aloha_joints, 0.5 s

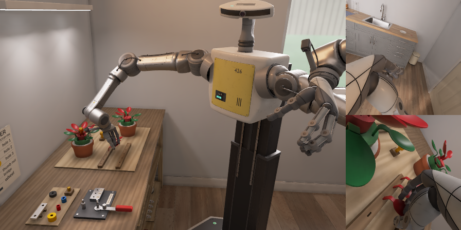R joints 59 72 -101 73 -92 80 -49, 436 -544 65, -22 22 -95, -53 -85 -7, 21, tips 14 26 134, 25 78 136, 6 48 125, -11 70 131. L joints 1 75 49 130 -113 100 -72, 457 451 547, 68 -37 -63, -37 -92 13, 104, tips 9 10 133, 25 -112 135, 6 -113 135, -11 -113 131. Torso joints 832. Base. Camera 986 729 785, -56 -74 -37, -80 60 2
[0.017, 1.301, 0.851, 2.275, -1.981, 1.746, -1.256, 1.00, 0.009, 0.010, 0.133, 0.025, -0.112, 0.135, 0.006, -0.113, 0.135, -0.011, -0.113, 0.131, 1.032, 1.250, -1.759, 1.274, -1.603, 1.394, -0.849, 0.20, 0.014, 0.026, 0.134, 0.025, 0.078, 0.136, 0.006, 0.048, 0.125, -0.011, 0.070, 0.131, 0.832, 0.000, 0.000, 0.000]

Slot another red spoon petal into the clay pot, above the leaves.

[0.017, 1.302, 0.851, 2.275, -1.981, 1.746, -1.256, 1.00, 0.009, 0.010, 0.133, 0.025, -0.112, 0.135, 0.006, -0.113, 0.135, -0.011, -0.113, 0.131, 1.032, 1.249, -1.759, 1.273, -1.603, 1.393, -0.850, 0.02, 0.016, 0.033, 0.135, 0.025, 0.074, 0.136, 0.006, 0.048, 0.125, -0.012, 0.067, 0.131, 0.832, 0.000, 0.000, 0.000]
